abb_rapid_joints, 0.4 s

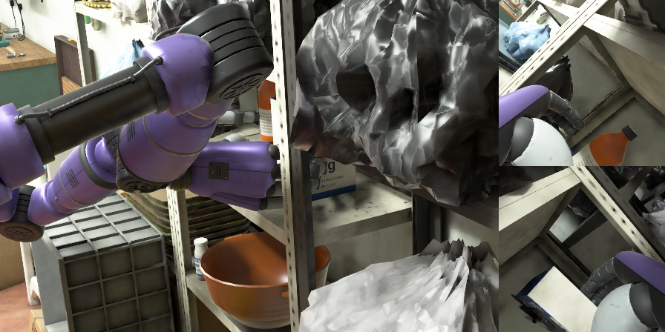R joints 112 7 -124 116 -151 109 35, 823 -54 104, 93 33 -17, 34 -94 1, 66, tips 26 35 218, 36 127 220, 7 126 219, -22 121 213, -48 125 191. L joints 38 24 -45 122 -40 -96 144, 848 293 123, 99 -12 -9, -12 -99 -1, 132, tips 26 -2 218, 37 -161 220, 7 -161 219, -22 -158 212, -49 -170 185. Torso joints 446. Camera 57 -1507 614, 39 87 -31, 90 -43 -7
T_ROB_R: MoveAbsJ [111.6,7.4,-124.0,115.8,-151.5,108.6,35.3], vmax, fine, tool0;
T_ROB_R: g_MoveTo 65.5;
T_ROB_R: Set_thumb [26.2,34.8,217.6];
T_ROB_R: Set_index [36.3,127.3,219.7];
T_ROB_R: Set_middle [6.8,125.8,219.3];
T_ROB_R: Set_ring [-22.1,121.4,213.0];
T_ROB_R: Set_little [-48.4,124.6,191.4];
T_ROB_L: MoveAbsJ [38.4,23.6,-44.8,122.1,-40.2,-96.4,143.5], vmax, fine, tool0;
T_ROB_L: g_MoveTo 132.2;
T_ROB_L: Set_thumb [26.4,-2.4,217.7];
T_ROB_L: Set_index [36.5,-160.7,219.5];
T_ROB_L: Set_middle [6.9,-160.9,219.3];
T_ROB_L: Set_ring [-21.6,-157.7,212.5];
T_ROB_L: Set_little [-48.6,-170.2,185.5];
Set_torso [446.3];

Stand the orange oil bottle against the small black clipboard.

T_ROB_R: MoveAbsJ [111.6,7.5,-124.0,116.0,-151.7,108.4,35.3], vmax, fine, tool0;
T_ROB_R: g_MoveTo 50.7;
T_ROB_R: Set_thumb [27.3,44.1,216.4];
T_ROB_R: Set_index [36.8,119.7,218.4];
T_ROB_R: Set_middle [7.0,122.2,218.3];
T_ROB_R: Set_ring [-22.0,119.7,212.8];
T_ROB_R: Set_little [-48.3,125.0,191.4];
T_ROB_L: MoveAbsJ [38.7,19.3,-42.8,116.5,-45.6,-98.4,143.5], vmax, fine, tool0;
T_ROB_L: g_MoveTo 116.5;
T_ROB_L: Set_thumb [26.5,-13.2,218.0];
T_ROB_L: Set_index [36.4,-153.2,219.8];
T_ROB_L: Set_middle [6.9,-154.2,219.3];
T_ROB_L: Set_ring [-21.6,-155.1,212.4];
T_ROB_L: Set_little [-48.6,-160.6,189.2];
